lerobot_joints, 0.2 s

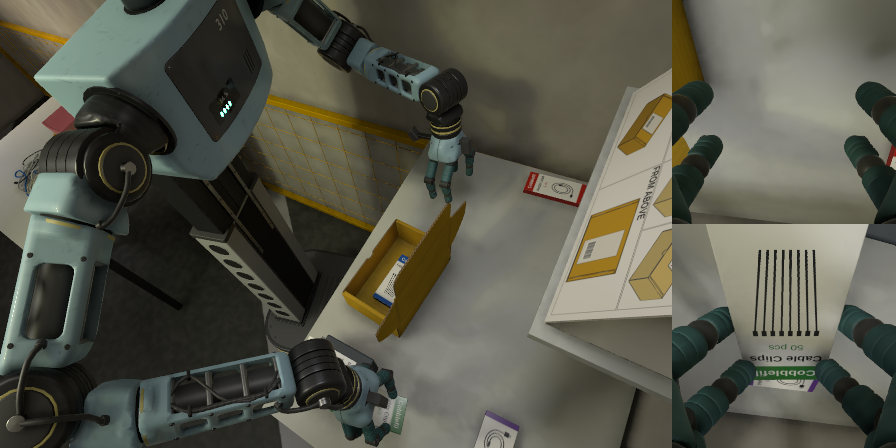R joints 8 75 -42 111 52 -54 -52, 402 -370 126, 25 0 -97, 0 100 -1, 52, tips 18 -33 131, 19 36 131, -19 28 130, -19 -26 130. L joints 17 25 -35 99 35 -86 -73, 449 125 125, 12 -19 -97, 34 93 -14, 80, tips 19 48 131, 19 -48 131, -19 -47 131, -19 47 131. Torso joints 871. Base. Camera 515 -429 854, -34 46 -82, 93 29 -22
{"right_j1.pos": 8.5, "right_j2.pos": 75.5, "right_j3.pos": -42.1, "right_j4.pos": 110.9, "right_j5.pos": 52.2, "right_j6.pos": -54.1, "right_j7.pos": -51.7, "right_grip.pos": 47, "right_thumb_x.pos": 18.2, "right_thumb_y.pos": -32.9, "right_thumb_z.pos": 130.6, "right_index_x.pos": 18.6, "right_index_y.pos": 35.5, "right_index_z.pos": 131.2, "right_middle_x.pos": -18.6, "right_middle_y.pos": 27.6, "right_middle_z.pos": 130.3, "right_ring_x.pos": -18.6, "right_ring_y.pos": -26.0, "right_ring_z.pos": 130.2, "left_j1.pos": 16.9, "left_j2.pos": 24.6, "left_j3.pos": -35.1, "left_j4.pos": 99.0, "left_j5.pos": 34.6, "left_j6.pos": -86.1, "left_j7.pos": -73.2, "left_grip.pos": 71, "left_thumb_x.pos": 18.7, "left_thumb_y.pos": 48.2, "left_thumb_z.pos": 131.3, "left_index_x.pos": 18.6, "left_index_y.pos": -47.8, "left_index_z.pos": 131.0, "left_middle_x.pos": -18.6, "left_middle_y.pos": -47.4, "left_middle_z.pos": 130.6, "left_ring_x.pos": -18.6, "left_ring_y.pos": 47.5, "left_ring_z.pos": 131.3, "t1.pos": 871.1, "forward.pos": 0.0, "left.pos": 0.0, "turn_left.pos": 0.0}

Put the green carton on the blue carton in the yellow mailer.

{"right_j1.pos": 0.9, "right_j2.pos": 86.3, "right_j3.pos": -45.3, "right_j4.pos": 122.2, "right_j5.pos": 48.9, "right_j6.pos": -44.3, "right_j7.pos": -52.3, "right_grip.pos": 34, "right_thumb_x.pos": 18.2, "right_thumb_y.pos": -24.2, "right_thumb_z.pos": 129.1, "right_index_x.pos": 18.6, "right_index_y.pos": 21.7, "right_index_z.pos": 129.4, "right_middle_x.pos": -18.6, "right_middle_y.pos": 22.5, "right_middle_z.pos": 129.3, "right_ring_x.pos": -18.6, "right_ring_y.pos": -21.1, "right_ring_z.pos": 129.3, "left_j1.pos": 16.9, "left_j2.pos": 24.6, "left_j3.pos": -35.1, "left_j4.pos": 98.9, "left_j5.pos": 34.5, "left_j6.pos": -86.1, "left_j7.pos": -73.3, "left_grip.pos": 72, "left_thumb_x.pos": 18.7, "left_thumb_y.pos": 48.5, "left_thumb_z.pos": 131.2, "left_index_x.pos": 18.6, "left_index_y.pos": -48.4, "left_index_z.pos": 130.9, "left_middle_x.pos": -18.6, "left_middle_y.pos": -47.8, "left_middle_z.pos": 130.6, "left_ring_x.pos": -18.6, "left_ring_y.pos": 47.8, "left_ring_z.pos": 131.3, "t1.pos": 871.2, "forward.pos": 0.0, "left.pos": 0.0, "turn_left.pos": 0.0}
